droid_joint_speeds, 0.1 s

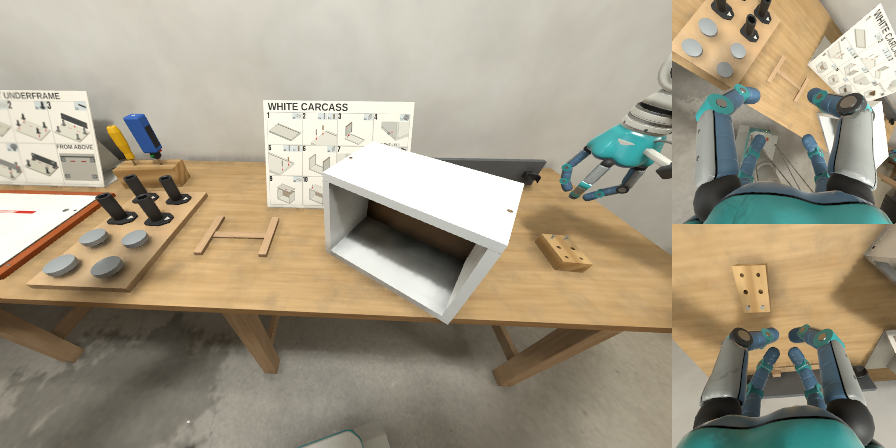R joints 37 86 -66 84 92 -54 -15, 396 -591 177, 10 -2 -100, 93 36 8, 20, tips 0 -17 123, 16 0 123, 0 16 123, -16 0 123. L joints 91 86 -95 127 -109 44 48, 469 278 386, 52 -24 -82, 75 -33 57, 70, tips 0 41 123, 42 0 123, 0 -42 123, -41 0 123. Torso joints 627. Base. Head -15 42. Camera 157 -22 428, 72 -19 -67, -26 -97 0

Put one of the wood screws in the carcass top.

[0.11, -0.43, -0.38, -1.00, 0.46, 0.01, -0.87, 0.84, 0.000, 0.000, 0.000, 0.000, 0.000, 0.000, 0.000, 0.000, 0.000, 0.000, 0.000, 0.000, 0.01, 0.01, 0.00, 0.00, 0.02, 0.00, -0.02, 0.44, 0.000, 0.000, 0.000, 0.000, 0.000, 0.000, 0.000, 0.000, 0.000, 0.000, 0.000, 0.000, -0.003, 0.000, 0.000, 0.00, 0.00, 0.00]
